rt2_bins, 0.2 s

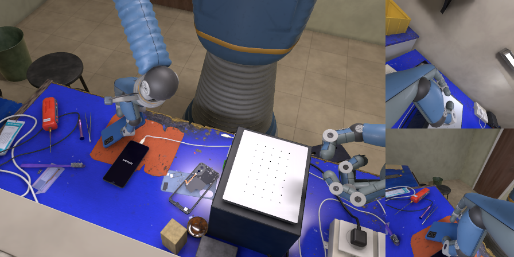R 673 -252 68, 20 -21 -96, -78 -62 -2, 33, tips 29 35 187, 28 115 189, 11 72 101, -19 69 90. L 791 305 295, 22 -92 -32, -87 -34 36, 7, tips 30 -51 176, 32 -99 179, 11 -70 120, -19 -65 106. Camera 1190 154 829, -59 -19 -79, -33 94 2

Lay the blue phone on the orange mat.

0 119 127 121 127 128 108 225 128 128 128 128 128 128 128 128 128 128 128 128 128 128 128 128 128 128 242 128 128 128 128 128 128 128 128 128 128 128 128
